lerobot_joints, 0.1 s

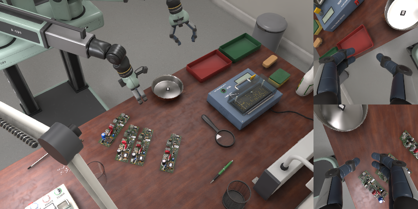R joints -33 86 151 4 -66 43, 592 194 95, 26 23 -94, 95 -21 21, 27, tips 0 -22 145, 12 21 147, -12 22 147. L joints 42 94 58 9 -72 11, 496 527 180, 38 15 -91, -51 -79 -34, 50, tips 0 34 146, 12 -33 147, -12 -33 147. Torso joints 606. Camera 1271 -250 1071, -49 38 -79, 61 79 1
{"right_j1.pos": -32.7, "right_j2.pos": 85.8, "right_j3.pos": 150.6, "right_j4.pos": 3.5, "right_j5.pos": -65.9, "right_j6.pos": 42.6, "right_grip.pos": 21, "right_thumb_x.pos": 0.0, "right_thumb_y.pos": -22.3, "right_thumb_z.pos": 145.3, "right_index_x.pos": 11.5, "right_index_y.pos": 21.3, "right_index_z.pos": 146.5, "right_middle_x.pos": -11.5, "right_middle_y.pos": 21.8, "right_middle_z.pos": 146.9, "left_j1.pos": 42.1, "left_j2.pos": 94.4, "left_j3.pos": 58.2, "left_j4.pos": 8.7, "left_j5.pos": -71.9, "left_j6.pos": 11.3, "left_grip.pos": 40, "left_thumb_x.pos": 0.0, "left_thumb_y.pos": 34.2, "left_thumb_z.pos": 145.6, "left_index_x.pos": 11.5, "left_index_y.pos": -32.9, "left_index_z.pos": 146.6, "left_middle_x.pos": -11.5, "left_middle_y.pos": -32.6, "left_middle_z.pos": 147.0, "t1.pos": 606.5}

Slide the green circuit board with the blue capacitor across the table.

{"right_j1.pos": -28.4, "right_j2.pos": 85.8, "right_j3.pos": 133.2, "right_j4.pos": 3.3, "right_j5.pos": -67.1, "right_j6.pos": 27.3, "right_grip.pos": 21, "right_thumb_x.pos": 0.0, "right_thumb_y.pos": -22.5, "right_thumb_z.pos": 145.2, "right_index_x.pos": 11.5, "right_index_y.pos": 21.4, "right_index_z.pos": 146.5, "right_middle_x.pos": -11.5, "right_middle_y.pos": 21.9, "right_middle_z.pos": 146.9, "left_j1.pos": 42.1, "left_j2.pos": 94.4, "left_j3.pos": 58.2, "left_j4.pos": 8.7, "left_j5.pos": -71.8, "left_j6.pos": 11.3, "left_grip.pos": 40, "left_thumb_x.pos": 0.0, "left_thumb_y.pos": 34.3, "left_thumb_z.pos": 145.5, "left_index_x.pos": 11.5, "left_index_y.pos": -33.1, "left_index_z.pos": 146.5, "left_middle_x.pos": -11.5, "left_middle_y.pos": -32.9, "left_middle_z.pos": 147.0, "t1.pos": 606.5}
